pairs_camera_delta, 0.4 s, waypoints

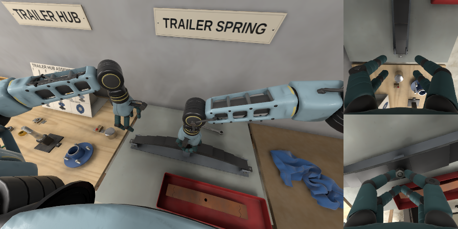R 69 138 502, 0 65 76, 87 37 -32, 12, tips 18 -15 130, 19 13 130, -19 6 128, -19 -6 128. L -175 31 497, 0 65 76, -23 74 -63, 56, tips 19 36 131, 19 -36 131, -19 -36 131, -19 36 131. Base. Camera 608, 0 -65 -76

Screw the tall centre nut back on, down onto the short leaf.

R: position x=-9 y=-12 z=+11 rotation rx=-0.1 ry=+40.8 rz=+47.6 grip=-12 thumb thumb_x=+0 thumb_y=+10 thumb_z=-3 index index_x=+0 index_y=-14 index_z=-6 middle middle_x=+0 middle_y=-7 middle_z=-3 ring ring_x=+0 ring_y=+6 ring_z=-3 | L: position x=+0 y=+0 z=+0 rotation rx=+0.0 ry=-0.1 rz=+0.1 grip=+1 thumb thumb_x=+0 thumb_y=+1 thumb_z=+0 index index_x=+0 index_y=+0 index_z=+0 middle middle_x=+0 middle_y=-1 middle_z=+0 ring ring_x=+0 ring_y=+0 ring_z=+0 | base forward=+0 left=+0 turn_left=+0.0
